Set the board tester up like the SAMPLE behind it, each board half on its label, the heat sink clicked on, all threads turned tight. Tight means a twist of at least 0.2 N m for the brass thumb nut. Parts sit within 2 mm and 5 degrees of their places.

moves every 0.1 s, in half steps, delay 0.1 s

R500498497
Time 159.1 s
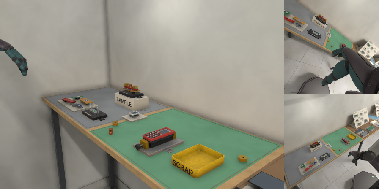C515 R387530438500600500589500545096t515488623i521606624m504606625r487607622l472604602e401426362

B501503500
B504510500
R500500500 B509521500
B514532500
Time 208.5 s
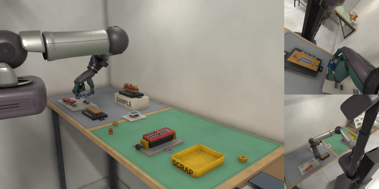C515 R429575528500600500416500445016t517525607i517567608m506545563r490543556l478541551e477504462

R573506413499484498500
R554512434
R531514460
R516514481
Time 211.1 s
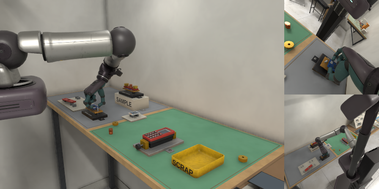C515 R442585513501600501424501435016t517525607i517567608m506545563r490543556l478541551e481507452

R499504498
R497504497
hold
R500504497
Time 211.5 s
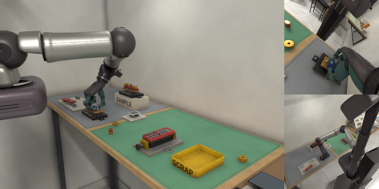C515 R442586513501600501424502435016t517525607i517567608m506545563r490543556l478541551e481507453

R500504497e500512503
R500506497
R499506498
R499506498500500500500
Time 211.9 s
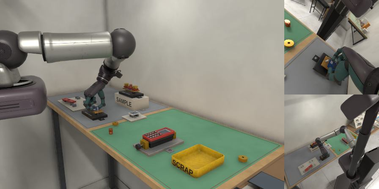C515 R442587513501600501424502435016t517525607i517567608m506545563r490543556l478541551e481508452

hold
R499498498
hold
hold
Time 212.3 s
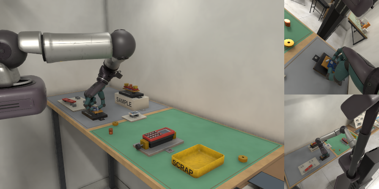C515 R442587513501600501424501435016t517525607i517567608m506545563r490543556l478541551e481509453

hold
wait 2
Rt500507497i501494498r500501499
Rt500503498i501497499r500500499
Rt500499500i500501500r500499500
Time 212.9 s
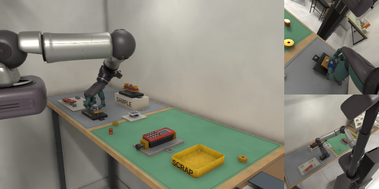C515 R442587513501600501424502435016t517525607i517567608m506545563r490543556l478541551e481509453

Rt500497500i500503500r500500501
Rt499495501i499505500
Rt499496500i499505500m500499504r500499502l500500502
Rm500500506r500499502l500499503
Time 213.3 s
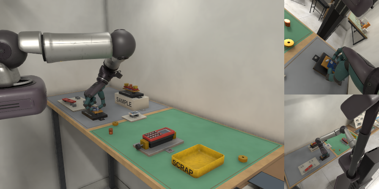C515 R442587513501600501424502435022t517521608i517571608m506545563r490543557l478541551e481509453

Rt500500499m500500506r500497504l501498506
Rm500500506r500499506l501499504
R499488496m500499505
R499472498r500500504l500500502
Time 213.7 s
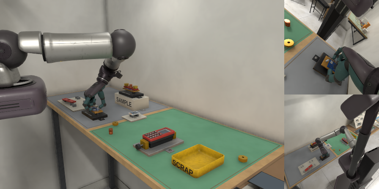C515 R442587513501600501424502435023t516520607i516573608m506544571r490540563l478540556e481509453

R488454510m500500502
R470440529500498500500r500500502
R446446554500496500500l501500501
R424464577500494500500l501500501e464500590
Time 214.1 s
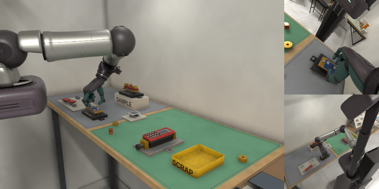C515 R440580516501600501424502434023t516520607i516573608m506544574r490540566l478539558e480504457

R410482594500492500500l501500501
R400494602498492501500
R399496603498490501500
R399498603500490500500e415516619
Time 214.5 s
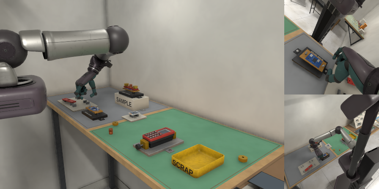C515 R425577531501600500427501431023t516520607i516573608m506544574r490540566l479539559e470506475

R399498603500490500500e407520610
R399498603501490502500e396524609
R401502599501490502500
R405506595501492502500
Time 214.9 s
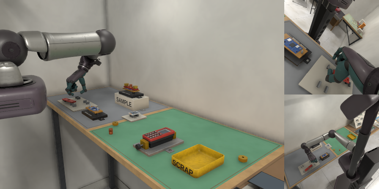C515 R408577549500600499431500427023t516520607i516573608m506544574r490540566l479539559e453509493

R422518575
R447530551502498499500
R471532528
R488526510
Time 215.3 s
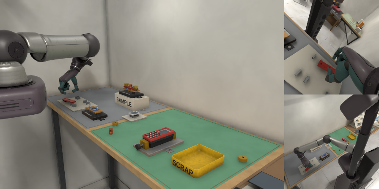C515 R397580560500600499433499425023t516520607i516573608m506544574r490540566l479539559e440512502

hold
R499506498
hold
hold
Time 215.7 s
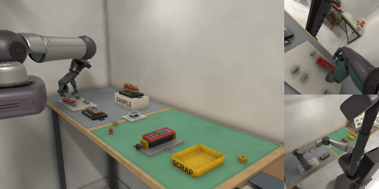C515 R395583562500600500434500425023t516520607i516573608m506544574r490540566l479539559e437514504

hold
R497508497t500503500i500498500
R497520497t500503499i500497499
R497532497t500501500i500499500
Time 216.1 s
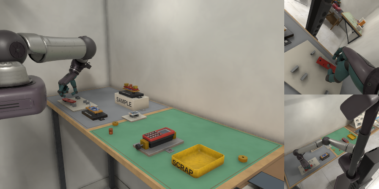C515 R395585562500600500434500425020t516522607i517571608m506544574r490540566l479539559e437514504

R499536498t500502499i500498499m500500499r500500499
R500530497t500499500i500500501m499500500r500499500
R500520497t500501499i500497499m500500499r500500499
Rt500500501i500501500m500500501r500500501
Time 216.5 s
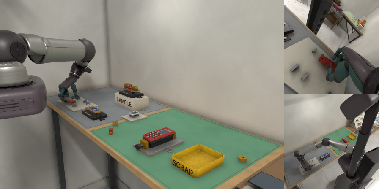C515 R395590562500600500434500425019t516523606i517570608m506544574r490540566l479539559e436517504

Ri500501500r500501500
hold
hold
Rt501505499i500495500
hold
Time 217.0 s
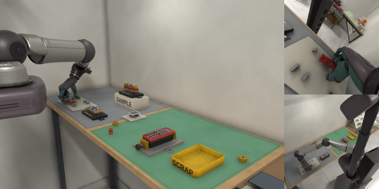C515 R395591562500600500434500425019t516523607i517571608m506544575r490541566l479539559e436517504

Rt501504500i501495500
Ri501495500
Rt500498500i500499500
Rt500501498i500497498m500500499r500500499
Rt500506497i501494496m500500497r500500497l500500497
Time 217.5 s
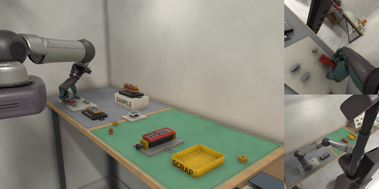C515 R395590562500600500434500425013t517526607i518565608m506544575r490541566l479539559e436517504

Rt501509497i502492496
Rm500500497r500500497
Rt501510497i502490497m500500497r500500497l501501498
Ri501490496m500500497l501501498
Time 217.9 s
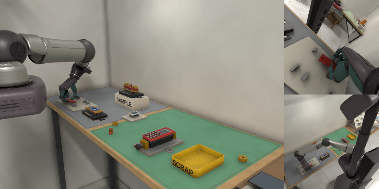C515 R395590562500600500434500425011t518528606i518565607m506544571r490541562l479540556e436517504

Rm500500497r500500497l501501498
Rm500500497l500500498
Rm500500497r500501497l500500498
R497498497
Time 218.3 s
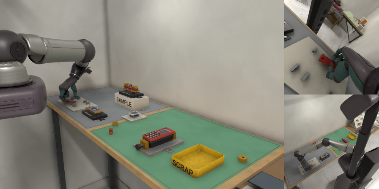C515 R395590562500600500434500425011t517528607i518565608m506544567r490541559l479540553e436517504

R497486497t501510496m500500497r500501498l500501498
R499470496e504490499
R508442488m500501498r499501498e524476488
R520426475500502500500e543468479
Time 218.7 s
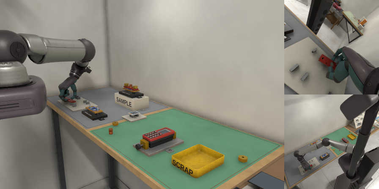C515 R395588562500600500434500425011t518528607i518565608m506544564r490542557l478541551e437516503

R546430449500506500500
R569450424500508500500
R588472406500512500500
R594488398499514498500e609478406
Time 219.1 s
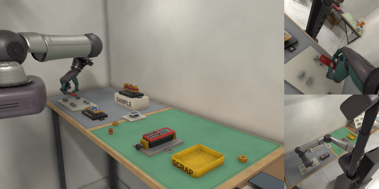C515 R403578554501600500431501427012t518528607i518565608m506545563r490542556l478542551e453509494

R595494396499514498500e603486395
R595498396497514500500
R595498396497514500500
R595500396497514500500
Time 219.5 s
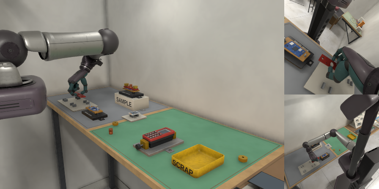C515 R419577538501600500426501433012t518528607i518565608m506545563r490542556l478542551e469506476

R591500397499512498500e562486391
R585502405499510498500e551496397
R566508424e535500422
R548514445
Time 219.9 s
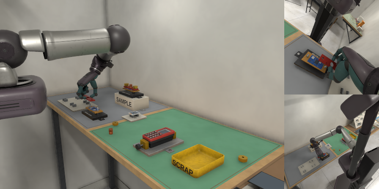C515 R435577522502600499421501438012t518528607i518565608m506545563r490542556l478542551e479505459

R526518469
R513516484500500500500
hold
hold
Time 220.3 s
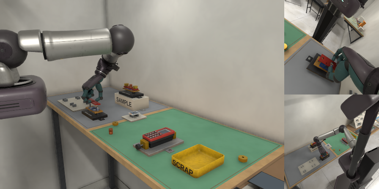C515 R440580517502600499421501439012t518528607i518565608m506545563r490542556l478542551e480505456

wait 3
R500500497
R500504497502498496500
R500508497502496493500
R500510497t500510495i502490496r500501500
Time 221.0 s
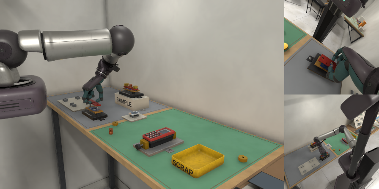C515 R440581517503600499421501438012t518528607i518565608m506545563r490542556l478542551e480505456

R500510497
R500508497500500500500
R497506497
R497506497
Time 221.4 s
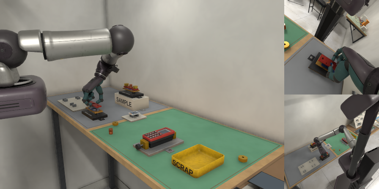C515 R440583517504600499422503437011t518528607i518565608m506545563r490543556l478542551e480505456

R497508497
R500510497
R500510497
R500510497
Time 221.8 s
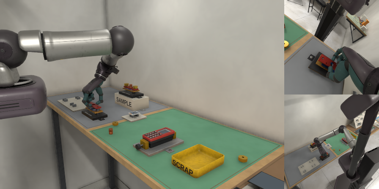C515 R440584517504600499422503438011t518528607i518565608m506545563r490543556l478542551e480506456

R500510497
R500510497
R500508497
R500508497
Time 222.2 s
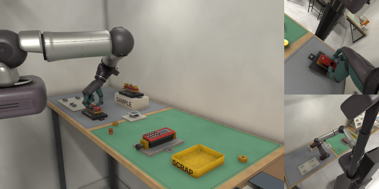C515 R440586517504600499422503438011t518528606i518565608m506545563r490543556l478542551e480507457

R499506496
hold
hold
R500498497
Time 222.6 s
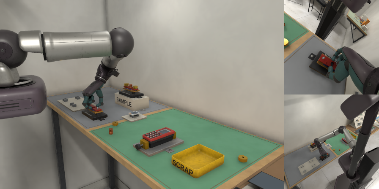C515 R440587517504600499422503438011t517528606i518565608m506545563r490543556l478542551e480507457

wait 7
Rt500509496
Rt500504498i501495498
Rt500499500i500501500
Rt500497500i500502500
Rt500495501i500505500
Rt499493500i499509499m500499503r500499502l500499501
Rm500499507r500497504l500499503
Ri499503499m500498507r500498506l501497504
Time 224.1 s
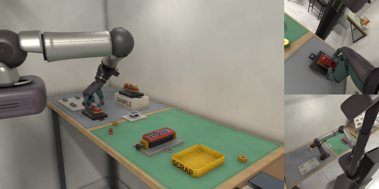C515 R440587517504600499422503438021t517522607i517572608m506544565r490542557l478541552e480507457

Rm500500506r500499503l501499505
R497490497m500500504r500500502
R497478497m500501503r500500502l500500503
R505462488500506500500
